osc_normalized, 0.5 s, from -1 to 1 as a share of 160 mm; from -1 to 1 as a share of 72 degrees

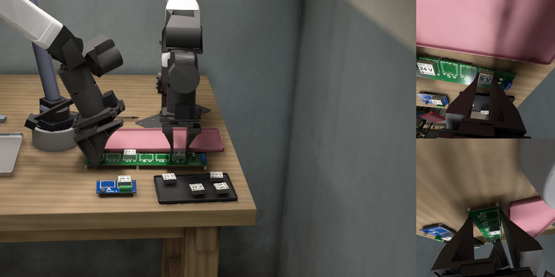R 133 1 16, 29 31 -90, -73 68 0, 54. L 240 137 27, 13 -12 -98, 68 73 0, 25. Camera 1153 -797 636, -61 68 -41, 73 68 5

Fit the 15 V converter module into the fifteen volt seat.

[-0.001, -0.003, -0.001, 0.000, 0.000, 0.000, -0.17, 0.003, -0.002, -0.009, 0.002, 0.001, 0.000, 0.04]
